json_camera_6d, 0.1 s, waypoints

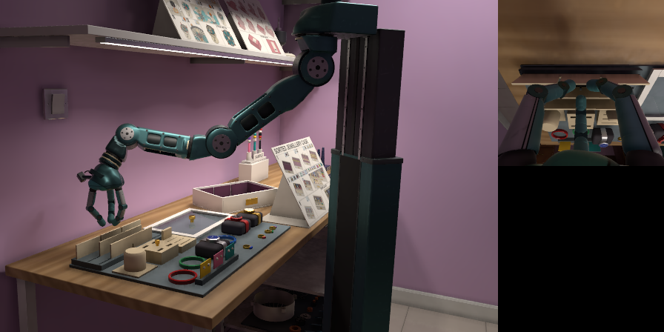R -395 153 1370, 3 99 15, 81 -11 58, 22, tips 0 -19 152, 17 10 152, -17 10 152. Base. Camera 489, 2 -98 -17
{"arm": {"position": [-0.395, 0.153, 1.370], "rotation": [-0.586, -0.104, 0.804, 0.810, -0.109, 0.576], "gripper": 0.022, "thumb": [0.000, -0.019, 0.152], "index": [0.017, 0.010, 0.152], "middle": [-0.017, 0.010, 0.152]}, "base": [0.000, 0.000, 0.000]}

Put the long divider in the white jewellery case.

{"arm": {"position": [-0.395, 0.159, 1.371], "rotation": [-0.596, -0.109, 0.796, 0.802, -0.116, 0.585], "gripper": 0.022, "thumb": [0.000, -0.019, 0.153], "index": [0.017, 0.009, 0.152], "middle": [-0.017, 0.009, 0.152]}, "base": [0.000, 0.000, 0.001]}
